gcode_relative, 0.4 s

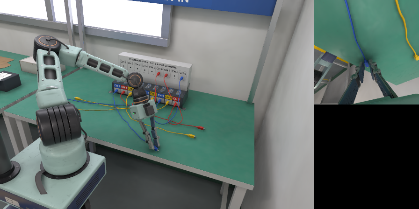R 337 -193 25, -24 -43 -87, 87 -49 0, 18. Base. Camera -407 -434 674, 82 26 -50, 34 -94 6

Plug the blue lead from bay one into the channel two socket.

G91 G1 X0.0 Y0.0 Z0.0 A0.0 B0.0 C0.0 S0.0
